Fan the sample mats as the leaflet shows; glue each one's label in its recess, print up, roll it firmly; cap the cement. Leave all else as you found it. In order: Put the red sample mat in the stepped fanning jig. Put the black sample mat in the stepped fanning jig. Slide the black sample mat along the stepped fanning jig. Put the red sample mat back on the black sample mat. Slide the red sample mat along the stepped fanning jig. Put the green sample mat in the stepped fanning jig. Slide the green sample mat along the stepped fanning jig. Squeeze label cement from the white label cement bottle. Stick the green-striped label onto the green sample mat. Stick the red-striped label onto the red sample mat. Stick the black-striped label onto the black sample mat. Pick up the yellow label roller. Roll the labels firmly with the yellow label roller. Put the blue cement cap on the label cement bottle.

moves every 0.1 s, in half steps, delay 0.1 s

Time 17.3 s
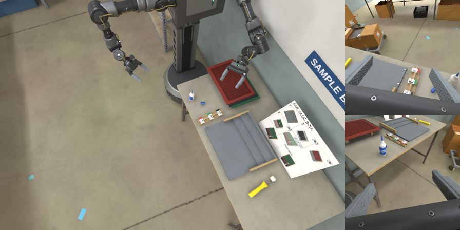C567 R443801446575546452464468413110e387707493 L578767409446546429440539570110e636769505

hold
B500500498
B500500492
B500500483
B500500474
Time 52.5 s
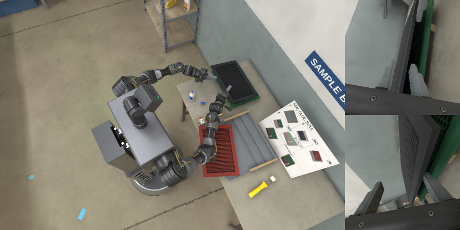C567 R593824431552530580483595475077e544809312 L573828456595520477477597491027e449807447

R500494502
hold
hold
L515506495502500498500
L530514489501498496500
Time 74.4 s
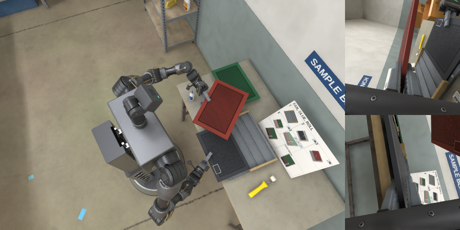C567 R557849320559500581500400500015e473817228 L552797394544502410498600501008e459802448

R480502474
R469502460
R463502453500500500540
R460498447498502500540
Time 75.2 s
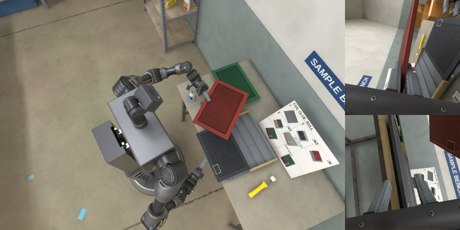C567 R547847308561504579502400503052e463807219 L552797394544502410498600501008e459802448

R491458524486512513500
R495476513491508508500
hold
hold
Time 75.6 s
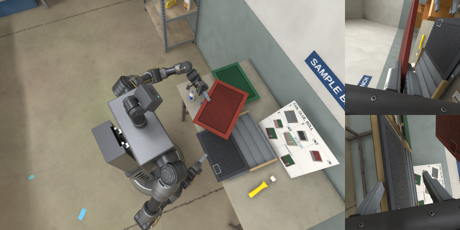C567 R546839312566517573511401512076e455805222 L552797394544502410498600501008e459802448

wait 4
R500500498
hold
hold
R500500500
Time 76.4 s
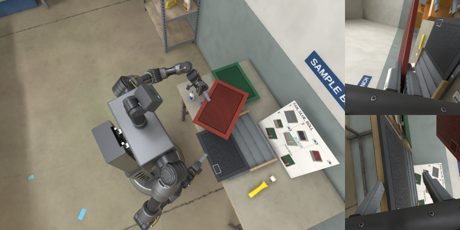C567 R546839312566517573512401513076e455805222 L552797394544502410498600501008e459802448

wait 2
R509500504
R518498508
R529498512
R536498515
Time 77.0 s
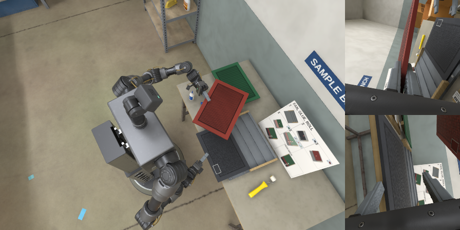C567 R549839314566517573512401513076e457808223 L552797394544502410498600501008e459802448

R543500517500498500500
R553500519
R555500519500500498500
R549500518
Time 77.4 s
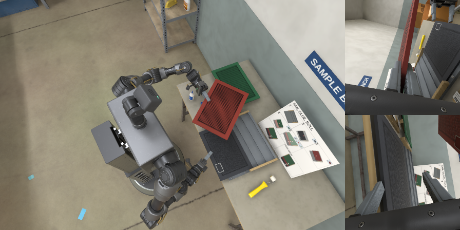C567 R555839317565518574512402513075e463811224 L552797393544502410498600501008e459802448

R537500512
R534498513
R533498511
R527500511
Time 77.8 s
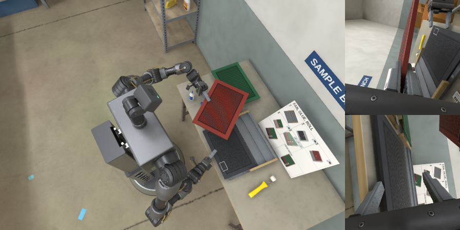C567 R562839319566518573512402513076e469815226 L552797394544502410498600501008e459802448

R516498507
hold
hold
hold
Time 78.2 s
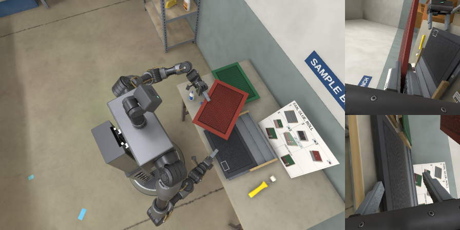C567 R563839320566519573513402514076e471816227 L552797393544502410498600501008e459802448

hold
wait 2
R492488500
R482474492501500496500
R492448481496494491500
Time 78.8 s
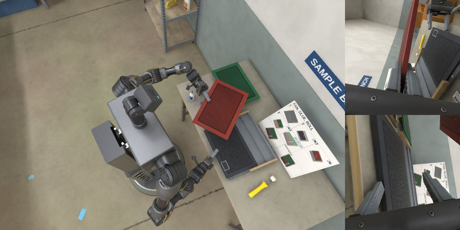C567 R563838320566518573512402513076e470815227 L552797394545502410498600501008e459802448

R513430475488488482500
R533430481475474460500
R540442494462460439460
R544452503457452423460
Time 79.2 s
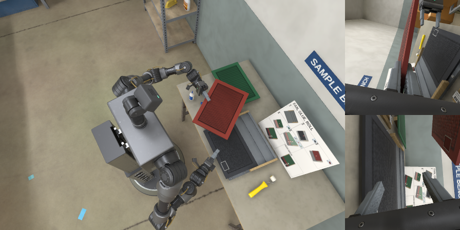C567 R565827316562516577498402522076e477812218 L552797394545502410498600501008e459802448

R542456507458450417460
R541460512461452414466
R542462515467452411500
R543466521472454408500
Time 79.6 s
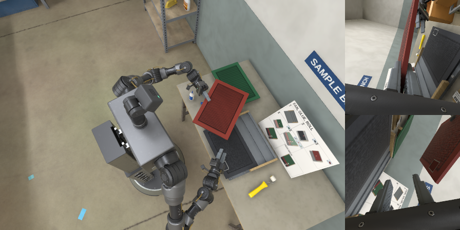C567 R573818317542512590441428537035e501805208 L552797394544502410498600501008e459802448

R546468523476454407500
R545472527482456408500
R543472530488456406500
R542474534496456405500
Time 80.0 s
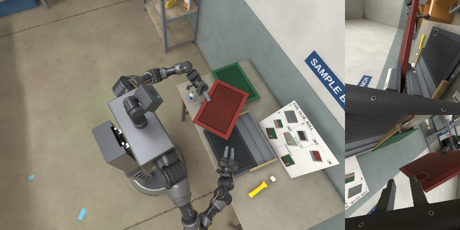C567 R583812323516508598402492516027e530796210 L552797394544502410498600501008e459802448

R541474536500456404500
R541476540508458402500
R538476543512460403500
R532476546520460404500
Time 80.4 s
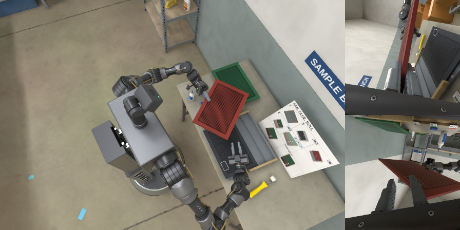C567 R591807330490503599416553490027e551791220 L552797394544502410498600501008e459802448

R529476549524460405500
R527476558531460405500
R525474566534464411500
R519472578531470428500
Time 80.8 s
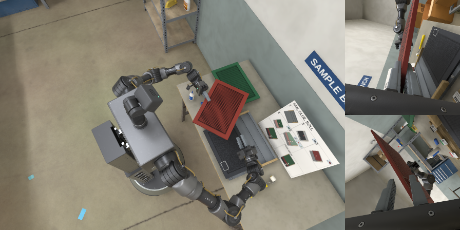C567 R597804338468500595460591486027e566784233 L552797394544502410498600501008e459802448

R512470585525476445500
R504474577514486468500
R499480560
R497490531
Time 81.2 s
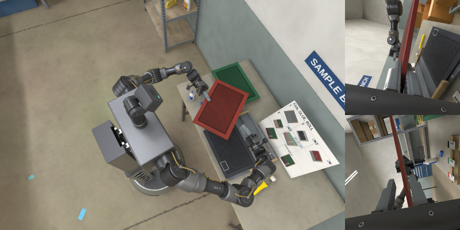C567 R600798355452500588500600500027e579775255 L552797394544502410498600501008e459802448

R499494513
hold
hold
hold
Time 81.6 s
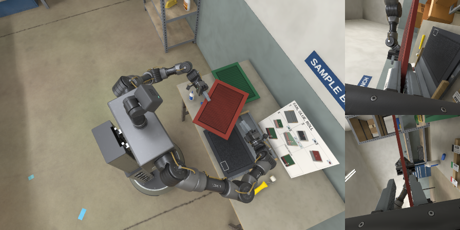C567 R600797358452500588500600500027e580775256 L552797394544502410498600501008e459802448

R492504510502500502500
R484508522503500503500
R479510535503500505500
R478504540
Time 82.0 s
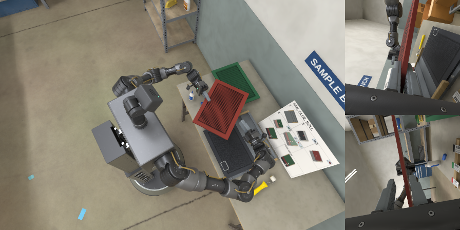C567 R598798361452498588498600501027e579778258 L552797394544502410498600501008e459802448

R476502542
R476500540
R476498540
R476496540
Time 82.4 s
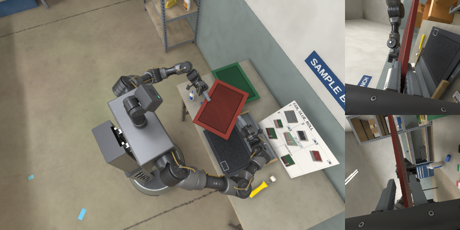C567 R594799369452497588497600502027e578781263 L552797394544502410498600501008e459802448

R477496538
R480498533
R488498519
hold
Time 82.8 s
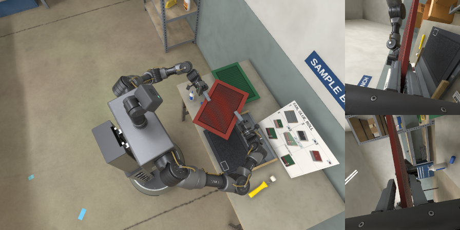C567 R590799375452497588497600502027e577783266 L552797394544502410498600501008e459802448

hold
R500500498500500500473
hold
R498498500
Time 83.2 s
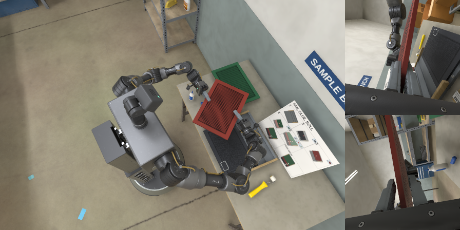C567 R590799376452497588497600502022e577783266 L552797394544502410498600501008e459802448

hold
hold
hold
L500498498497502495532
hold
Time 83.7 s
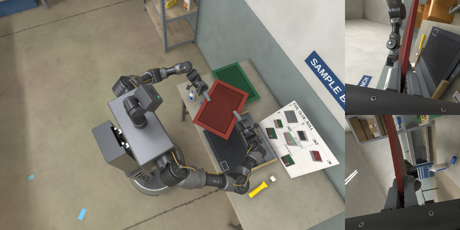C567 R590798376452497588497600502008e577783266 L552797394544502410498600501008e459802448

hold
hold
hold
hold
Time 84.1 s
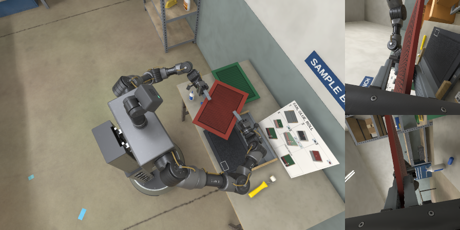C567 R590799376452500588500600500008e578782266 L552797394544500410500600500040e460802447

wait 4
L498500498
hold
L498500498
hold
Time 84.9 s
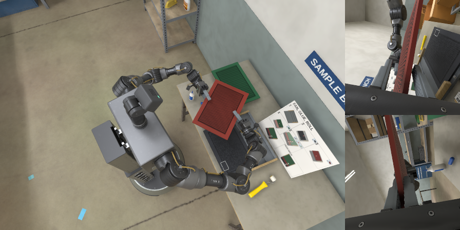C567 R590799376452499588499600500008e578782266 L552797393544500410500600500040e460802447

hold
L489498517
L479498537
L471498555
R498494498501502506500 L468500562500498500500
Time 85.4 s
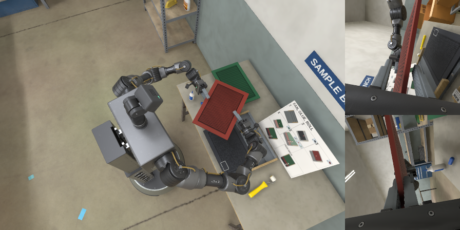C567 R590799376452499588499600500008e578782266 L549797399544500410500600500040e457801450

R493488485497504515500 L474504571503490503500
R487482468492508528500 L482506580506480507500
R479476451485514546500 L492510598511468514500
R475470442479518562500 L502516614514456519500
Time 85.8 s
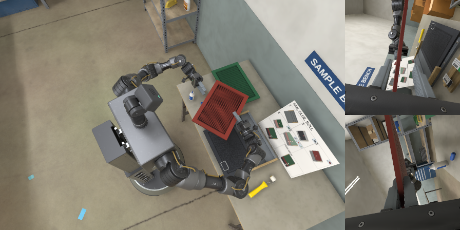C567 R589797373457500590488599495008e576784261 L546798413552504414497600502040e450799454

R473470440477522574500 L513520628515448523500
R471474443478522580500 L522524630514446526500
R472480445481524584500 L535528632512442528500
R470482447486524585500 L545534625510440528500
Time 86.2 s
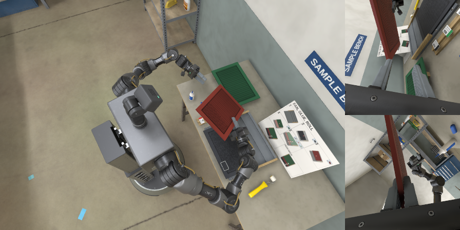C567 R583793361476500597436575484008e562795241 L549803440577523441476597508040e439796459

R468486448490524586500 L552540609508440529500
R464490448494524585500 L554542591506442529500
R465494450500524584500 L546536562503454524500
R465498452502524584500e426518440 L534524536501468516500
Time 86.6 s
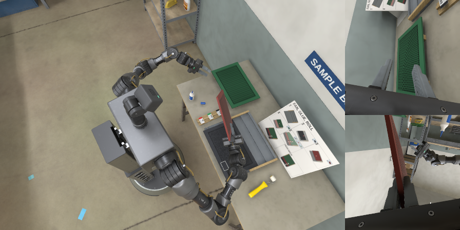C567 R578792352493500600406534493008e551799230 L558810457587539470459591501040e441796459

R463504451506524585500e420516444 L520514516502482508500
R463508451509524582500e419512448
R459516454513524579500
R462522455515524579500
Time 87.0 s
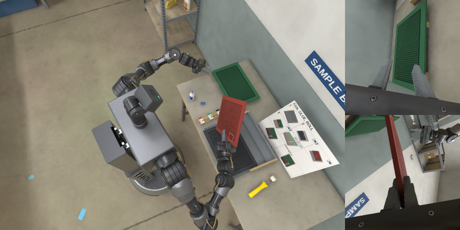C567 R572794342512500599403477512008e536802219 L562812461587544479455589496040e444797458

R460530455519524580500
R462536457525524578500
R460546457529524578500
R462552457531526575500
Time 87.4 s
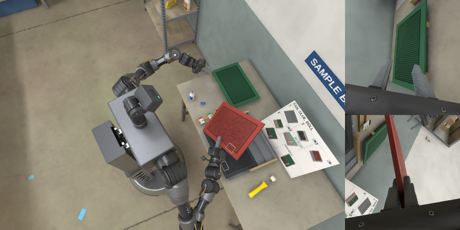C567 R564800333530500595435427521008e517805212 L562812461588544479455589497040e444797458

R462562457532526573500
R464572457535524568500
R462592455533520556500
R460610455526516544500
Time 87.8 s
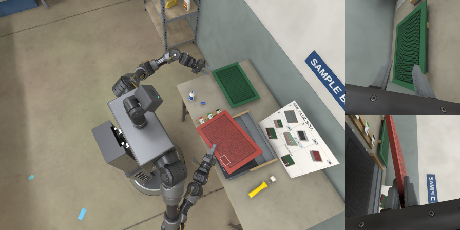C567 R557816323549500587487401508008e487807211 L562812461588544479455589497040e444797458

R458624458518510525500
R461622461508504510500
R471600469
R481570479
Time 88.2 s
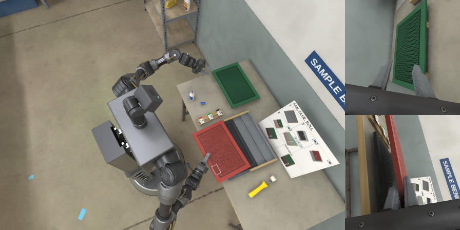C567 R551837315553501585501400500008e477807212 L562812461588544479455589497040e444797458

R490532492
R496510499503500495500
R498496502
hold
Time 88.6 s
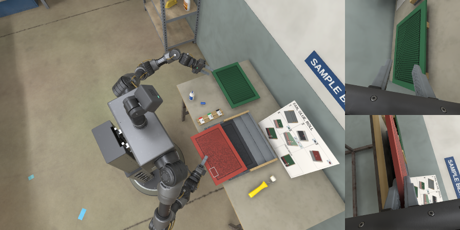C567 R549844313553502585502400501008e476807213 L562812461588544479455589497040e444797458

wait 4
R500494500
hold
hold
R509500502503500493500
R515502505504500491500
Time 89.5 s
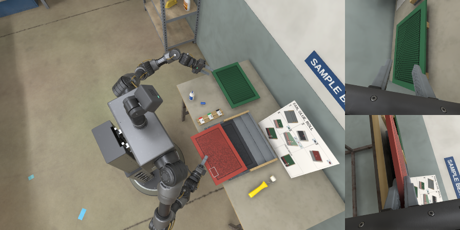C567 R549844314553502585502400501008e476808214 L562812461588544479455589497040e444797458

R522502508
R520500508
R520498506
R519496504503502495500
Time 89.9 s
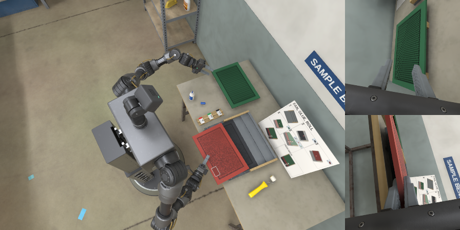C567 R553845315553500585500400500008e478810215 L562812461588544479455589497040e444797458

R519496504
R517496504503504493500
R510496510504506491500
R505494515504508491500
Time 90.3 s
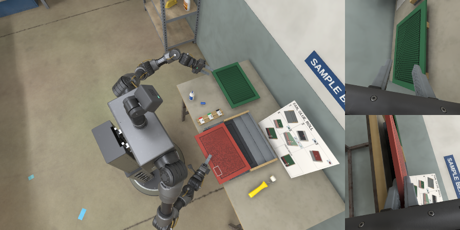C567 R557845316554500584500400500008e480812218 L562812461588544479455589497040e444797458

R508496519503508493500
R510498518501508496500
R509502514
R506506511
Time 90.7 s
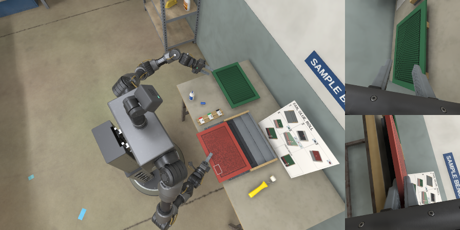C567 R558846319558499582499400500008e478814221 L562812461588544479455589497040e444797458

R504504507503500493500
R501498504
hold
R498494498503500495500
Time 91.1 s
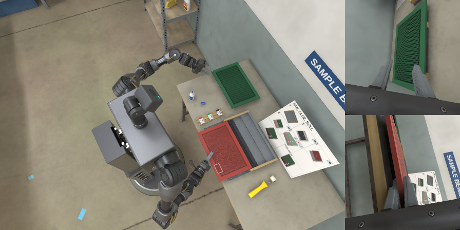C567 R559847320559499581498400500008e479816224 L562812461588544479455589497040e444797458

hold
R500496500
R500498500
R500500500502500498500
R498502500499500504510
